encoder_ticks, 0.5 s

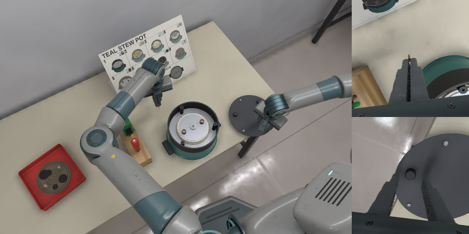R joints 73 48 -98 130 -118 91 -30, 452 -251 48, 7 -16 -98, 91 41 0, 45. L joints 85 29 -93 81 -94 83 -130, 695 176 127, 1 0 -100, -4 -100 0, 2. Torso joints 747. Base. Camera 121 308 1227, 40 -15 -91, -36 -93 0
2875,2594,934,3523,709,3078,1710,45,3017,2382,984,2973,983,2993,571,2,747,0,0,2048

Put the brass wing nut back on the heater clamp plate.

2882,2594,924,3522,710,3072,1712,45,3091,2388,1005,3151,1041,3059,840,0,747,0,0,2048
